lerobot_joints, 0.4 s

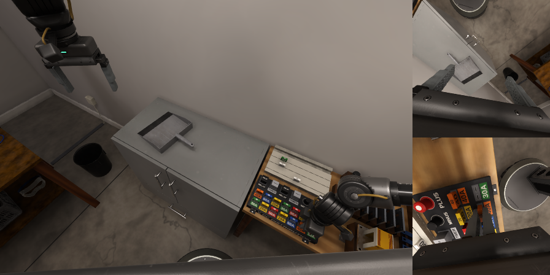R joints 46 64 -102 114 -46 -36 71, 267 -392 46, 0 0 -100, -83 55 0, 8. L joints 132 28 -129 93 -72 36 148, 551 289 508, 0 0 -100, 0 100 0, 110. Torso joints 918. Base. Camera 124 -3 807, 62 -3 -79, -5 -100 0
{"right_j1.pos": 46.5, "right_j2.pos": 63.9, "right_j3.pos": -101.6, "right_j4.pos": 114.5, "right_j5.pos": -46.5, "right_j6.pos": -35.9, "right_j7.pos": 71.4, "right_grip.pos": 7, "left_j1.pos": 132.1, "left_j2.pos": 27.8, "left_j3.pos": -129.2, "left_j4.pos": 92.9, "left_j5.pos": -71.7, "left_j6.pos": 35.5, "left_j7.pos": 148.1, "left_grip.pos": 100, "t1.pos": 917.6, "forward.pos": 0.0, "left.pos": 0.0, "turn_left.pos": 0.0}

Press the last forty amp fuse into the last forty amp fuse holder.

{"right_j1.pos": 45.5, "right_j2.pos": 63.2, "right_j3.pos": -101.7, "right_j4.pos": 112.4, "right_j5.pos": -44.7, "right_j6.pos": -35.1, "right_j7.pos": 69.7, "right_grip.pos": 0, "left_j1.pos": 132.0, "left_j2.pos": 27.2, "left_j3.pos": -129.2, "left_j4.pos": 92.1, "left_j5.pos": -71.8, "left_j6.pos": 36.0, "left_j7.pos": 147.8, "left_grip.pos": 100, "t1.pos": 916.1, "forward.pos": 0.0, "left.pos": 0.0, "turn_left.pos": 0.0}
